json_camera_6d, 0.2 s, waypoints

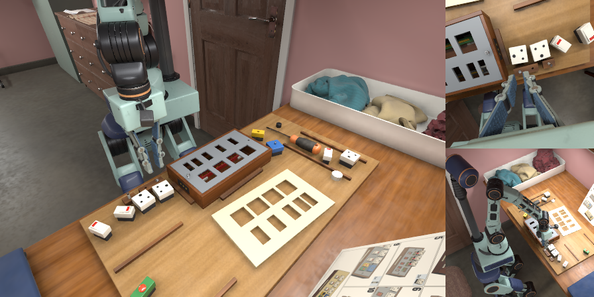R -173 34 610, 2 79 61, -73 43 -53, 18. Base. Camera 1278, -1 -79 -61
{"arm": {"position": [-0.173, 0.034, 0.610], "rotation": [0.680, 0.439, -0.587, -0.733, 0.426, -0.531], "gripper": 0.018}, "base": [0.000, 0.000, 0.000]}

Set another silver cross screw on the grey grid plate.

{"arm": {"position": [-0.172, 0.061, 0.631], "rotation": [0.680, 0.444, -0.583, -0.733, 0.423, -0.533], "gripper": 0.018}, "base": [0.000, 0.000, 0.000]}
